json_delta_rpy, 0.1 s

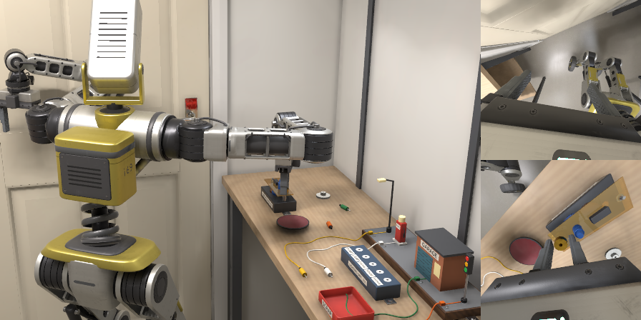R 390 -365 73, 0 0 -100, 99 14 0, 31. L 169 384 245, 0 0 -100, 0 -100 0, 110. Base. Camera -1456 -842 846, 89 30 -34, 32 -95 1

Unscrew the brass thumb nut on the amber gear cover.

{"right": {"position": {"x": -0.5, "y": 0.0, "z": -0.3}, "rotation": {"roll": 0.0, "pitch": -0.2, "yaw": -12.2}}}
